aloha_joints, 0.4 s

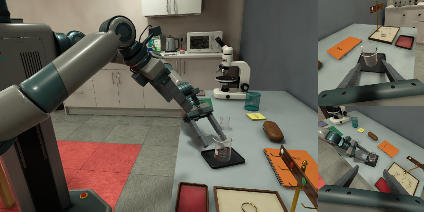R joints 72 -6 -57 86 -120 82 9, 621 272 262, 22 59 -78, 94 -34 0, 95. L joints 25 75 -46 105 -124 21 18, 651 465 51, 77 -27 -58, -34 -94 0, 80. Torso joints 659. Camera 977 -181 466, -65 68 -35, 73 68 -4
[0.438, 1.311, -0.801, 1.828, -2.163, 0.365, 0.306, 0.63, 1.261, -0.101, -1.000, 1.501, -2.095, 1.437, 0.149, 0.74, 0.659]

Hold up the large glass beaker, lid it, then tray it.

[0.305, 1.592, -0.762, 2.013, -2.227, 0.227, 0.525, 0.63, 1.261, -0.100, -0.999, 1.499, -2.094, 1.436, 0.148, 0.74, 0.659]
